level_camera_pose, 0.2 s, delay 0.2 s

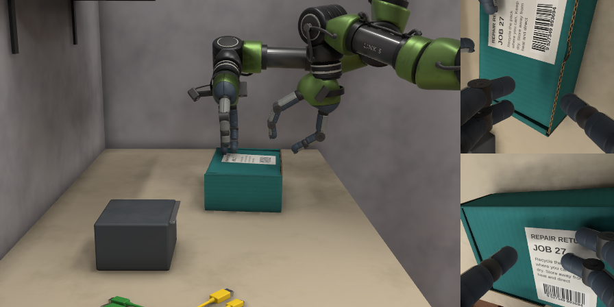R -5 252 1172, 3 91 -42, 10 42 90, 43, tips 0 -26 145, 12 41 148, -12 28 147. L 114 230 1113, -55 83 7, 83 55 -1, 39, tips 0 29 145, 12 -27 146, -12 -27 146. Base. Camera 363, 0 23 97, 100 0 0
R499563543503591458510542590043t500500500i500500500m500500500 L529558528445583507583555499039t500500500i500500500m500500500 B500500500

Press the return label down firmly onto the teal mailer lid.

R499564545500600492508508599040t500499500i500489499m500499499 L524551501439576524577563495039
